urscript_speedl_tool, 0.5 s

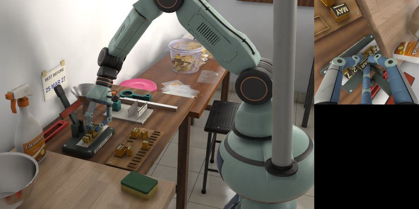R -226 695 1169, -24 81 -53, -94 -32 -6, 16, tips 0 -17 146, 11 6 145, -15 9 146. Base. Camera 764, 0 46 89, 100 0 0

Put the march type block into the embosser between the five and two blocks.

speedl(in_tool([0.000, -0.003, 0.007, 0.01, 0.03, 0.02]), a=5)
rq_move(254)
set_thumb([-0.002, 0.002, 0.000])
set_index([0.003, 0.001, 0.002])
set_middle([0.000, 0.000, 0.000])
set_base([0.000, 0.000, 0.000])
